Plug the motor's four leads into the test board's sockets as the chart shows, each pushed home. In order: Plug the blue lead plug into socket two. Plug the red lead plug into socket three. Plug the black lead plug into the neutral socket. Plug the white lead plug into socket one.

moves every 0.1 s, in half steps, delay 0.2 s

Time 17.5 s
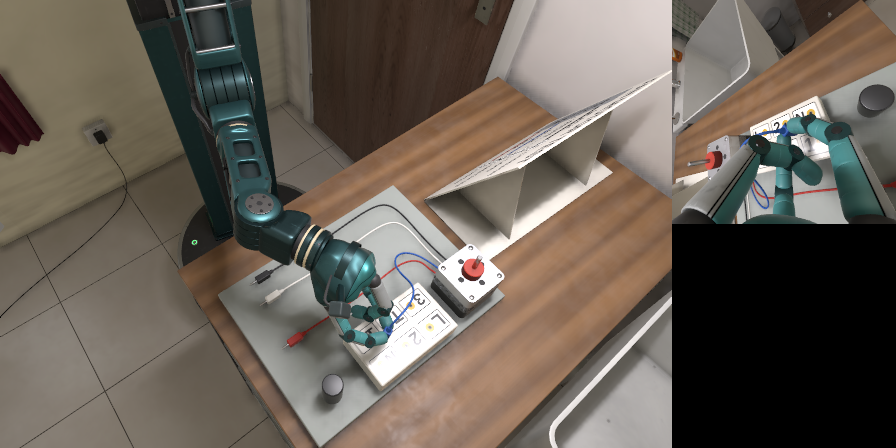C557 R527659305562564454441576527020t500529603i511507649m488507649e458630397

R518514503509516485500
R506508502504508494500
hold
R502500500
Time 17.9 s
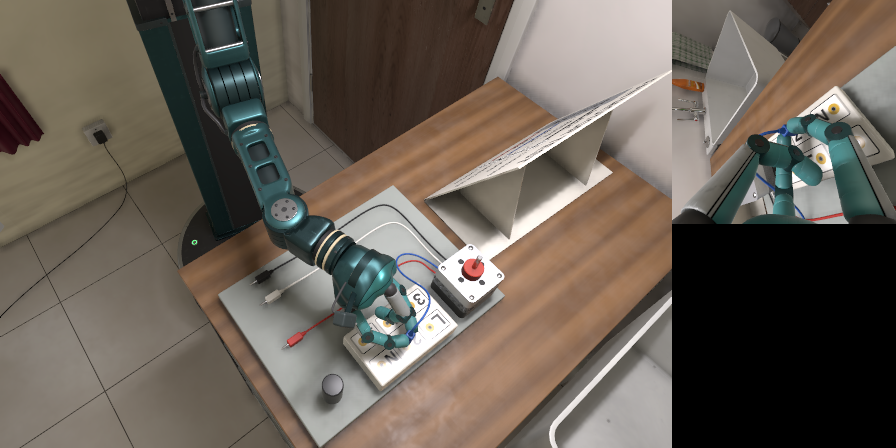C557 R531662305563561452451579537020t500529603i511507649m488507649e460630399

hold
hold
hold
hold
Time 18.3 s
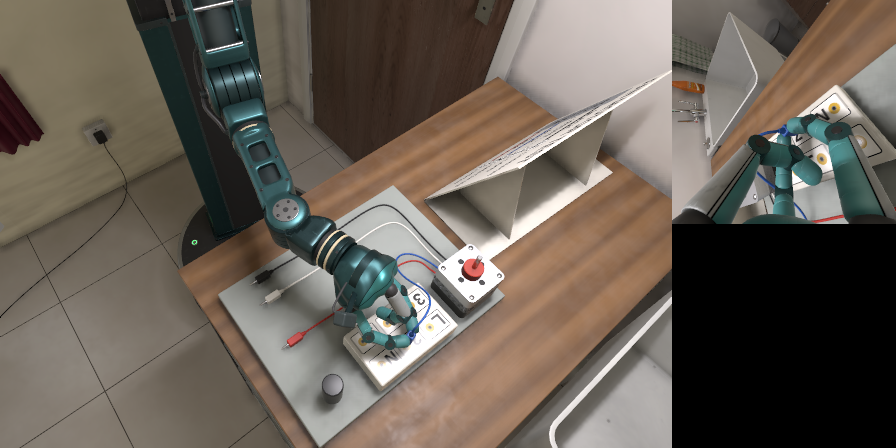C557 R531662305562561452451579537020t500529604i511507649m488507649e461630399

R498502498500500498500
R498504496502500496500
R498506496
R500508498
R500510500
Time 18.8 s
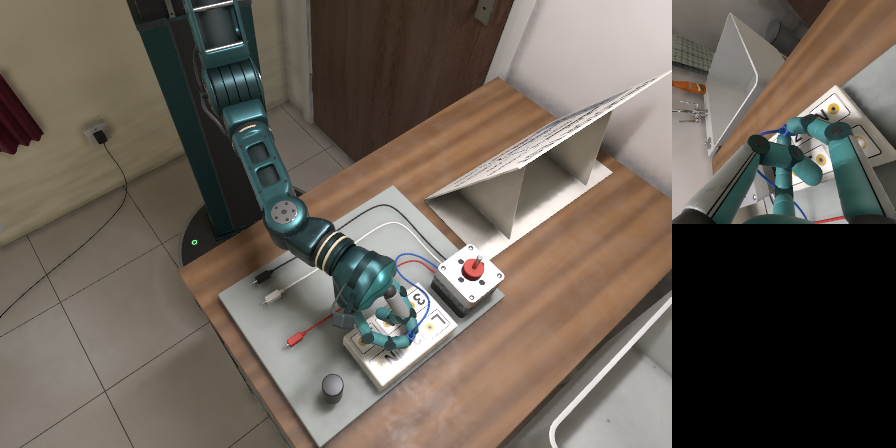C557 R531663304564561452453580538020t500529603i511507649m488507649e460630398

R500510502
R500512500
R500516500
R500520500
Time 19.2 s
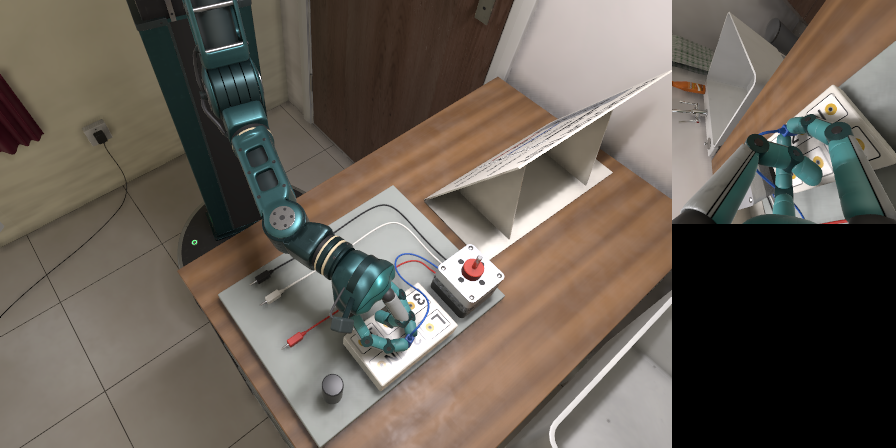C557 R531665304564560452453580537020t500529604i511507649m489507649e461630398

R502522500
R504522498
R504524500
R502524500
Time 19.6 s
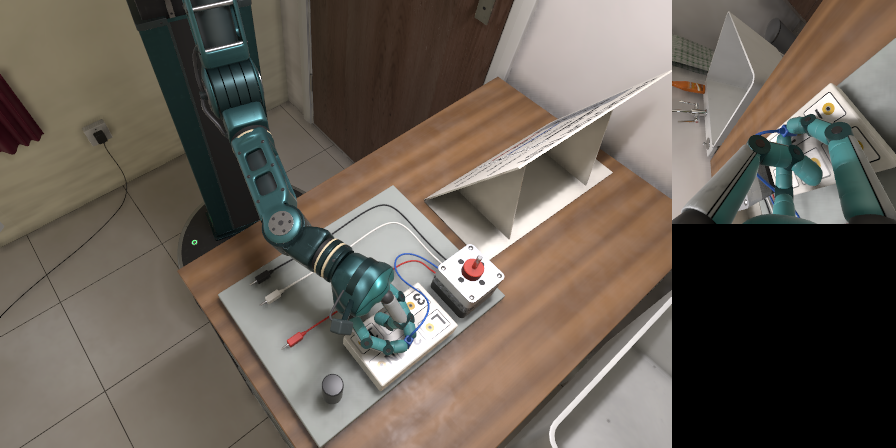C557 R531666304564560452453580537020t500529603i511506649m489506649e461629397

R500524498t500500501
hold
R498514500t500500502
R498506500t500501502
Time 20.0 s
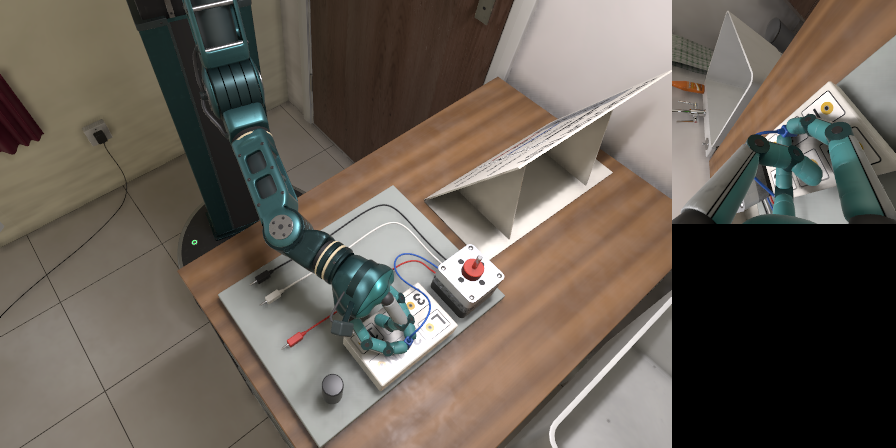C557 R531668304564560452453580537020t500529604i511506648m489507648e461629396

R498500500
R498498500
hold
hold
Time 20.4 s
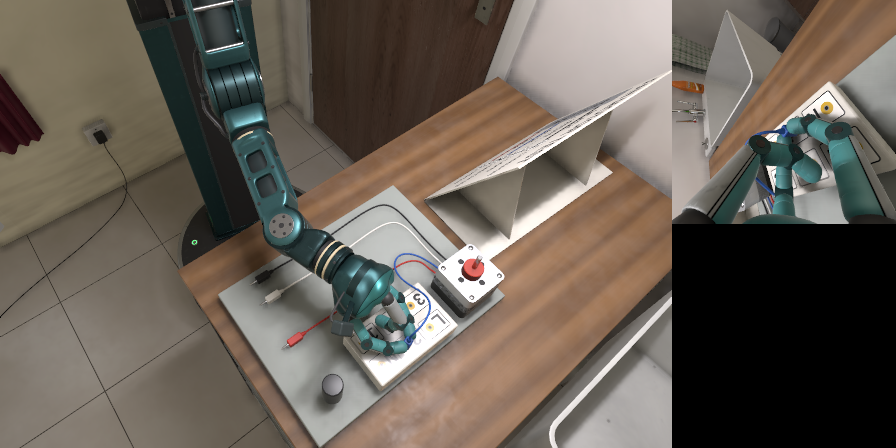C557 R531667304564561452452580538021t500530606i511506649m488507649e461630397

Rt500499498i503502498m497502499
Ri507504499m493504499
Rt500499500
Ri507504499m493504499
Ri506503502m495503502
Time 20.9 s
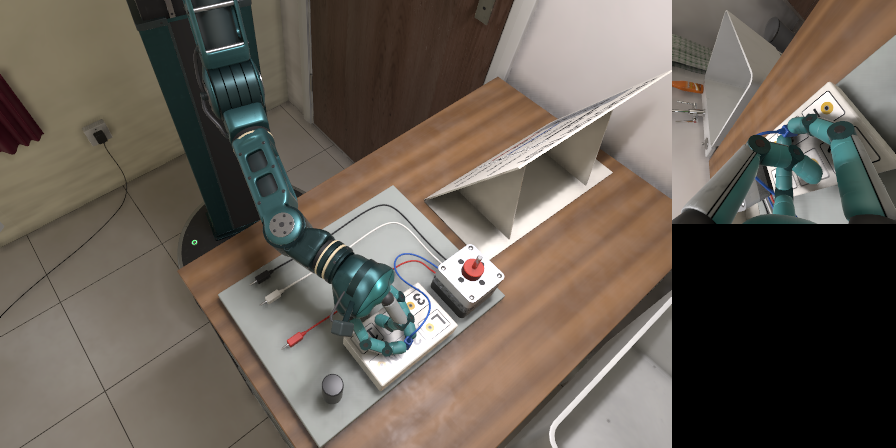C557 R531667304563561452452579538026t500529604i515509647m485509648e461630397

Rt500501501i502501503m498501503
R502500500i498499503m502499503
Ri497498503m502499503
Ri499499502
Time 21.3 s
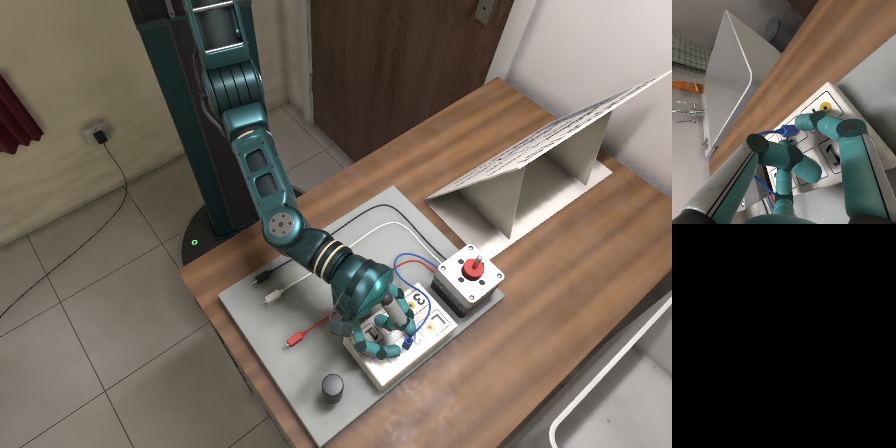C557 R531667304563561452452579538034t500530606i520512650m480512650e461630397

hold
hold
R496494502498496502500
R491488507495490506500
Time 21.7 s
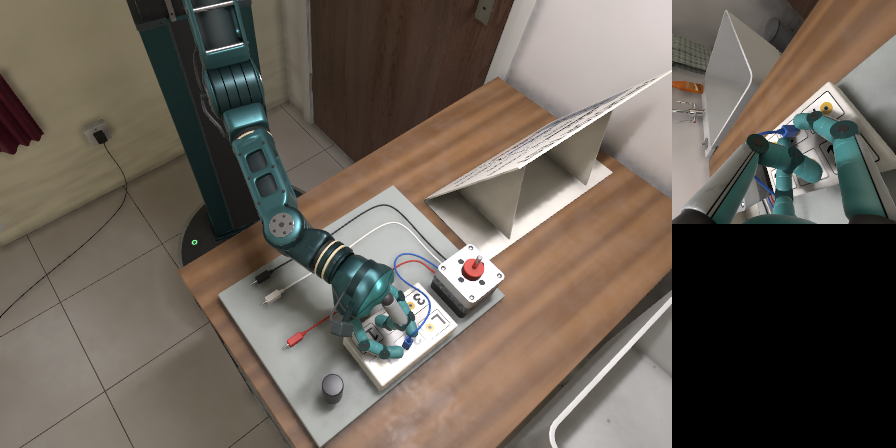C557 R531667304564561452452580538033t500530606i519511652m481511652e461630397

R475482514489478515500
R459478519482468526500
R449480520479464536500
R445488518479464542500
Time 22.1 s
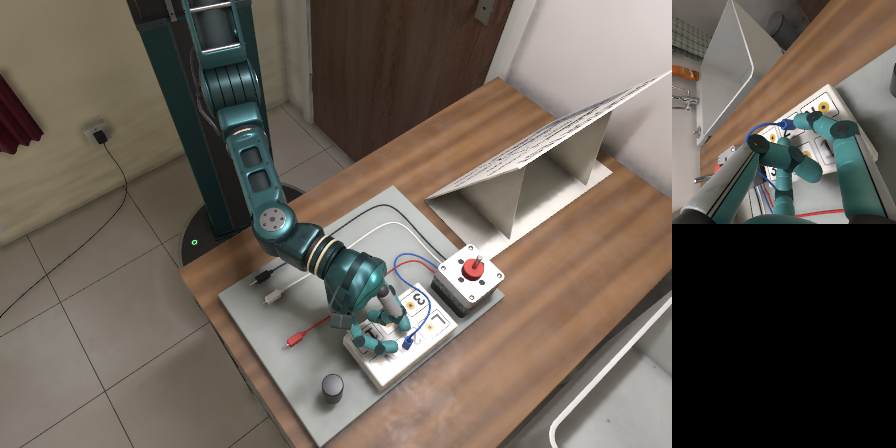C557 R524663308562565457436574519033t500530606i519511652m481511652e458630398

R447494516482466548500
R449498514484470551500
R451502510486472555500
R456504508489474557500
